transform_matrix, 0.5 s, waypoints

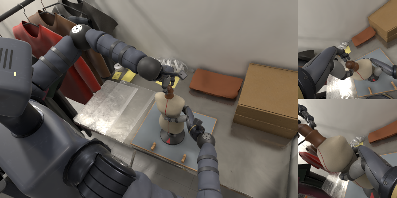R 494 -102 231, -19 97 -17, 98 19 1, 70, tips 15 4 124, 21 89 125, 5 88 125, -13 86 121, -28 106 101. L 496 -99 394, 1 0 -100, -96 -27 -1, 36, tips 15 -21 124, 24 -72 125, 6 -72 125, -10 -40 66, -21 -39 59. Base. Camera 44 -444 1005, 45 47 -76, 59 -79 -14
right matrix: -0.038 0.981 -0.189 0.494 0.168 0.193 0.967 -0.102 0.985 0.005 -0.172 0.231; gripper: 0.070; thumb: 0.015 0.004 0.124; index: 0.021 0.089 0.125; middle: 0.005 0.088 0.125; ring: -0.013 0.086 0.121; little: -0.028 0.106 0.101
left matrix: 0.267 -0.964 0.008 0.496 -0.964 -0.267 0.000 -0.099 0.002 -0.007 -1.000 0.394; gripper: 0.036; thumb: 0.015 -0.021 0.124; index: 0.024 -0.072 0.125; middle: 0.006 -0.072 0.125; ring: -0.010 -0.040 0.066; little: -0.021 -0.039 0.059
base: 0.000 0.000 0.000

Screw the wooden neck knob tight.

right matrix: -0.037 0.981 -0.190 0.494 0.169 0.193 0.966 -0.101 0.985 0.004 -0.173 0.231; gripper: 0.055; thumb: 0.016 0.024 0.123; index: 0.021 0.079 0.126; middle: 0.005 0.082 0.125; ring: -0.013 0.082 0.121
left matrix: 0.267 -0.964 0.007 0.496 -0.964 -0.267 0.000 -0.099 0.002 -0.006 -1.000 0.394; gripper: 0.023; thumb: 0.015 -0.029 0.125; index: 0.024 -0.063 0.126; middle: 0.006 -0.065 0.125
